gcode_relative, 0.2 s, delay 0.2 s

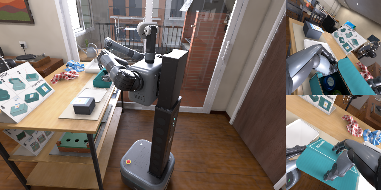R 598 -176 178, -39 -1 -92, 82 44 -35, 84, tips 16 -4 124, 28 97 125, 6 97 125, -17 97 121. L 543 -82 120, 94 8 -33, 13 -98 12, 2, tips 17 -36 124, 24 -54 126, 6 -55 124, -13 -47 121. Base. Camera -350 802 679, 41 -75 -52, -87 -50 4

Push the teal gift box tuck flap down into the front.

T1 G91 G1 X0.8 Y-0.2 Z-0.7 A0.0 B0.0 C0.0 S83.5
T1 M100 (thumb) 0.9 0.8 -0.1
T2 G91 G1 X0.0 Y0.0 Z0.0 A0.0 B0.0 C0.0 S0.1
